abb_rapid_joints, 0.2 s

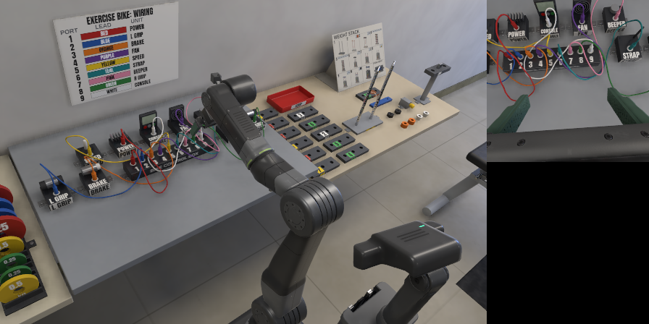R joints 1 9 65 0 75 0, 549 -70 242, 51 -1 -86, -1 -100 0, 110. Torso joints 220. Base. Camera -215 483 974, 54 -50 -68, -60 -79 12
MoveAbsJ [0.6,8.7,65.4,-0.1,75.1,-0.2], vmax, fine, tool0;
g_MoveTo 110.0;
Set_torso [219.9];
Set_base [0.0,0.0,0.0];

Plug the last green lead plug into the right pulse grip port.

MoveAbsJ [-1.8,8.4,65.1,-1.0,76.3,2.1], vmax, fine, tool0;
Set_base [-0.1,0.0,0.0];
